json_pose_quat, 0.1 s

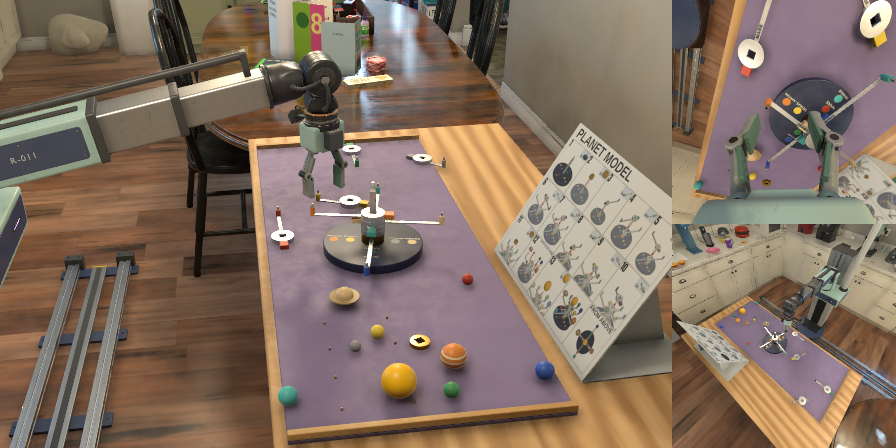R 760 67 140, 1 0 -100, 87 49 0, 62. Camera 594 -1371 819, 12 88 -47, 99 -14 -2
{"arm": {"position": [0.760, 0.067, 0.140], "rotation": [0.004, 0.505, 0.863, 0.001], "gripper": 0.062}}

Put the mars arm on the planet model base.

{"arm": {"position": [0.727, 0.081, 0.115], "rotation": [-0.003, 0.589, 0.808, 0.000]}}
